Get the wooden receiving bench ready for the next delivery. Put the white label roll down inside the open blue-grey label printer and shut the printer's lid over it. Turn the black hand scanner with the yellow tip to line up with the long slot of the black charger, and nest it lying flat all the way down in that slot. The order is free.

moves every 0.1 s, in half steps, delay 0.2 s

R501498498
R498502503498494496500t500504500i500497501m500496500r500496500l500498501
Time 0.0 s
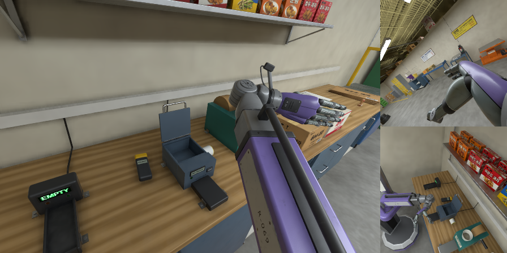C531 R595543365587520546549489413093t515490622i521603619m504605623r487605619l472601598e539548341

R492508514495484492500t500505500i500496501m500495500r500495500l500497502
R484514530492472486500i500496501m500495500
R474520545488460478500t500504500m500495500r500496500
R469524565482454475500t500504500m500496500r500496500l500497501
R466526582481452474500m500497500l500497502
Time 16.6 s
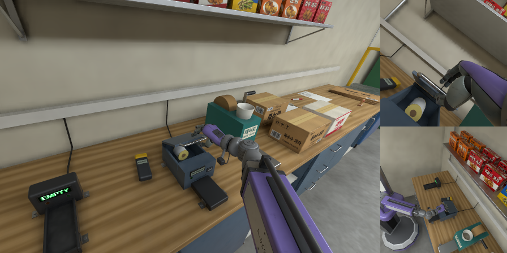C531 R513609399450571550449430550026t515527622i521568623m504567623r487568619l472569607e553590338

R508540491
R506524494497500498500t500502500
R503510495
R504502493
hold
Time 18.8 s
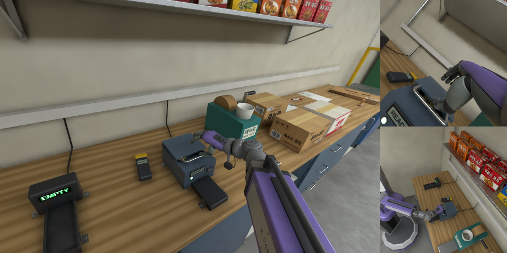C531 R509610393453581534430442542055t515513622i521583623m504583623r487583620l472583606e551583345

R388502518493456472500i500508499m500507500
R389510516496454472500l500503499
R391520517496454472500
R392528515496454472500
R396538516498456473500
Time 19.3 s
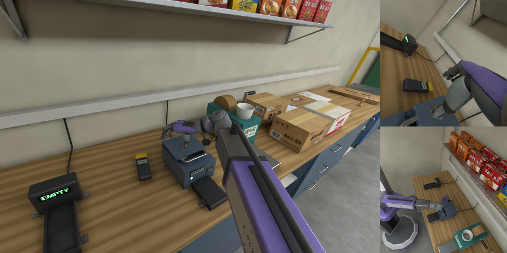C531 R482611397467593513407465511079t515500622i521594622m504595623r487595620l472595602e525574368

R402546515498456473500
R414556513500458474500
R428562510500460477500
R452562506501468479500
R470554503501476484500
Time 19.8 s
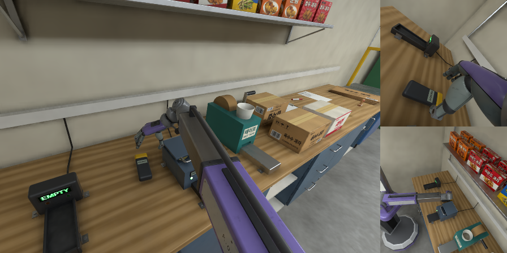C531 R457623401488599502404489474080t515500622i521595622m504595623r487595620l472595602e494578388

R486540501500484488500
R494526499500490496500
R501510498501496498500
hold
R501498498
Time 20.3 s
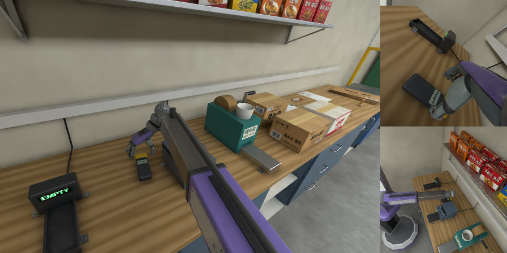C531 R451635402499600501409499458080t515500622i521595622m504595623r487595620l472595602e485584392

R501498498
hold
R501510498t500503500i500497501m500497500r500497500l500497501
R501534498497500498500t500504500i500498500m500499500
R501552498495500497500t501515500i500492501m500496500r500497500
R501558498495500497500t500502500i500498501m500498500r500499500l500501500
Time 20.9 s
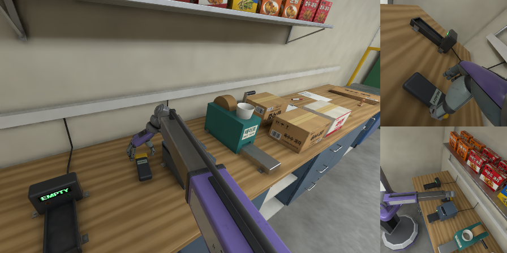C531 R451638402500600501409500458076t515502622i521593622m504593623r487593620l472592603e485587393

R501552498497500498500t500507500i500495501m500496500l500500501
R501540498497500498500t499495500i500502500m500499500
R501524498
Rt500495500m500501500
R501500498
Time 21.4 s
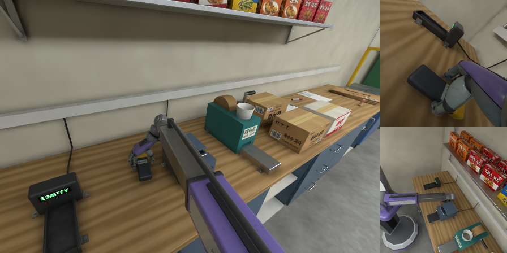C531 R451651402502600497409500458069t515506623i521590623m504590623r487592620l472591603e484598395

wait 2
Rt500504500i500497501m500497500r500497500l500497501
Rt500508500i500493501m500493500r500494500l500494502
Rt500511500i500490501m500490500r500491500l500492503
Rt500510500i500490500m500489500r500490500l500492502
Rt500496500i500501500m500495500r500496500l500498501
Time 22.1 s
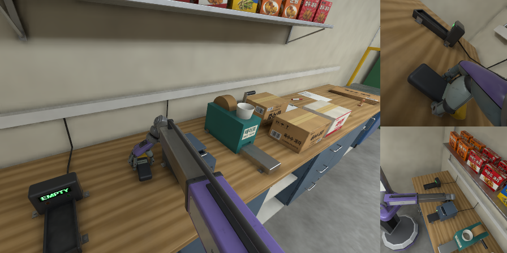C531 R451651402502600497409500458062t515509623i521586623m504586623r487588620l472587605e483598395

Rt500497500i500504500m500500499r500496500l500498501
Rt500511498i500498500m500497499
Rt501526495i499488500m500493498
Rt502534492i499483500m500489498r500495499
Rt502531493r500494499
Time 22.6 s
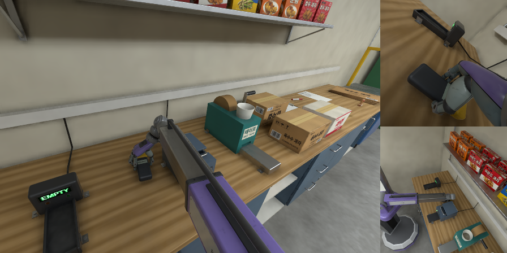C531 R451651402502600497409500458057t515511622i521584623m504581623r487580620l472581607e483598395

R499486490502500501500t502533491i500481498m501485497r501493499l501497501
R496470476503498502500l501496501
R486454454510500504500t502534490
R476446429513504506500i500483498
R469448410515504507500
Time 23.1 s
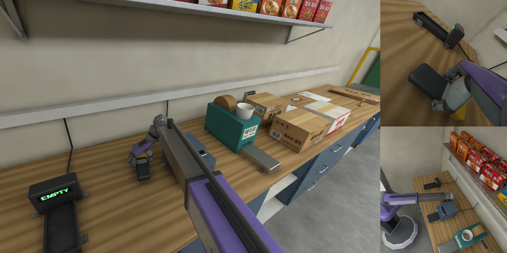C531 R450648399501600499410500457054t517512623i521581623m504580623r488579619l473578607e483596392

R464452402513504506500
R462460401509502505500t499534490
R459462402505498503500
R459466402502494504500t498532491i500483499
R458468401501492503500
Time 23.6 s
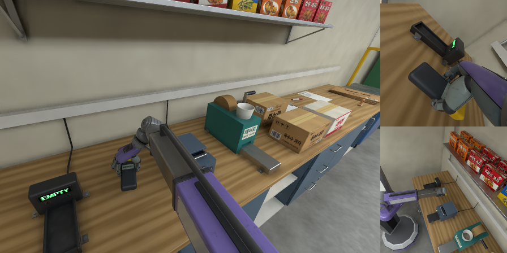C531 R441636376497600509408501460054t518512623i521582623m504580623r488579619l473577607e480586366

R457472403499492502500t497531491i500484499m500487497
R453474401499490502500t497530492m500487498
R450478401497490501500t497531491
R449482403496488502500l500499500
R446486405494488501500
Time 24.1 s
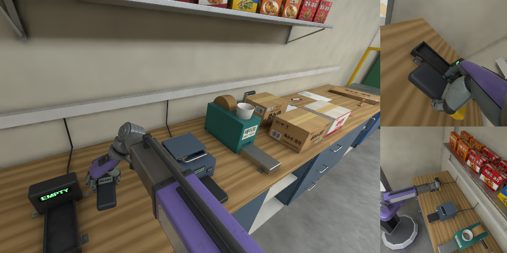C531 R428629349495599510412500453054t517512623i521582623m504581623r488579619l473578607e469579340

R442492408494486499500
R436504418493486496500
R428516430490484494500
R431528455488488493500t497530492i500485499
R443538486489492491500
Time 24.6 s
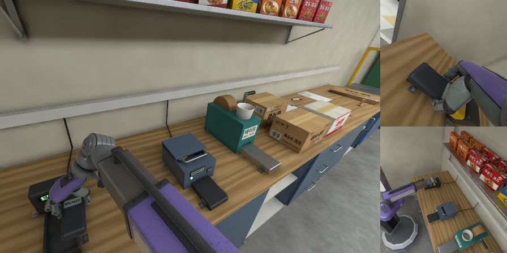C531 R414629328496600505417499444054t516512623i521582623m504581623r488580619l473578607e457579328

R461538506493496493500
R476528516495500497500
R488516512
hold
R502498501500500500500
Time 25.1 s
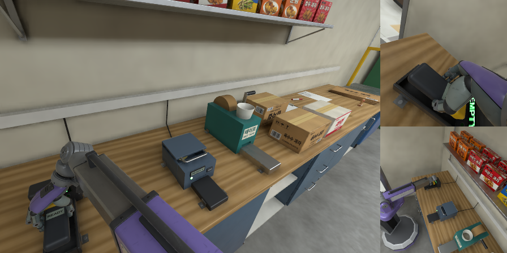C531 R402638326502600497420500440054t515512623i521582623m504581623r488580619l473578607e440587331

R503496499
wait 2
R502506501
R502516501502498501500
R502522501
R503520499
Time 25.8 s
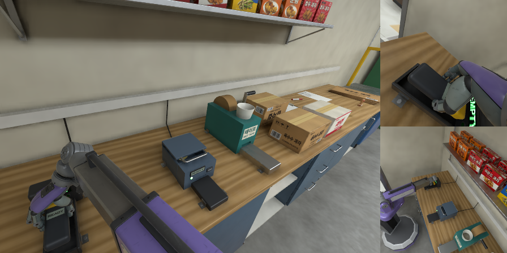C531 R402640327502600497420500440054t515512623i521582623m504581623r488580619l473578607e440588331

R503516499500500500500
R503510499
R500504500
hold
Rr500495500l501500500
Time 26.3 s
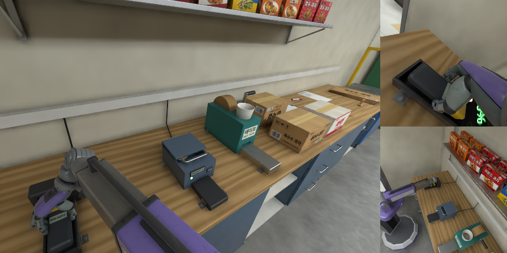C531 R402645327502600497421500439054t515512623i521582623m504581623r488580619l473578607e440592331

hold
R503498499
R503500499t499516497i500493500m500493499r500497500
Rt501500500i500499500m500499500r500499500l499500500
Rt500499500i500501500m500501500r500500499
Rr500501500l500501500
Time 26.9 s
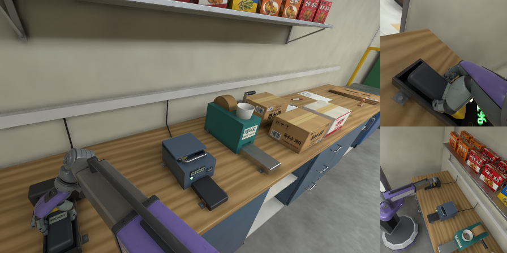C531 R402645327502600498421500439055t515512623i521582623m504581623r487581620l473578607e440592331

R503498499t500499500i500501500m500501500l500502500
R503494499i500501500m500501500r500502500l500502500
R503482499t500495500i500505500m500505500r500505500l500505499
R503462499t500493499i500508499m500508500r500508500l500508498
R507440497503500507500t500492499i500509499m500510500r500510500l501508498
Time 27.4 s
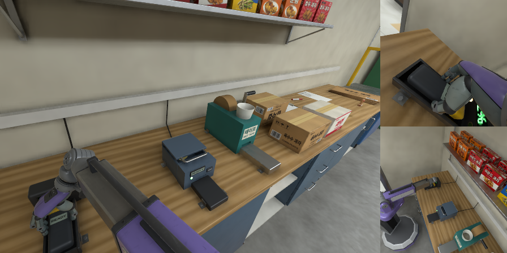C531 R402644327502600498421500439059t515509623i521584623m504583623r487582620l473580607e440592331

R514420492509500515500t500494499i500508498m500508499r500509500l500510496
R523414486514500523500i500504500m500505500l499508497
R528422482517500529500t500499500i500501500
R529430483519500533500
R529436483519500533500
